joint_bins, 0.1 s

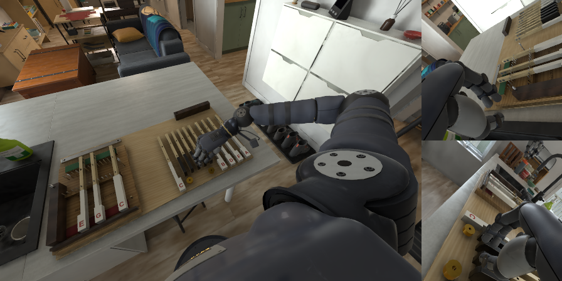R joints 52 75 -80 114 136 -40 -86, 382 -186 980, 3 38 -92, 7 92 38, 14, tips 15 32 124, 24 61 125, 7 62 126, -10 40 66, -21 39 60. L joints 73 75 -68 70 137 -80 -78, 520 441 1132, 11 -27 -96, -35 89 -29, 14, tips 15 -32 124, 23 -61 125, 6 -61 125, -10 -40 66, -21 -39 59. Torso joints 795. Base. Camera 113 -41 1499, 51 -34 -79, -55 -83 0

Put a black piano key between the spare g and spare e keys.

127 127 128 127 128 129 127 37 128 128 128 128 128 128 128 128 128 128 128 128 128 128 128 128 128 128 128 128 128 128 37 128 128 128 128 128 128 128 128 128 128 128 128 128 128 128 128 128 128 128
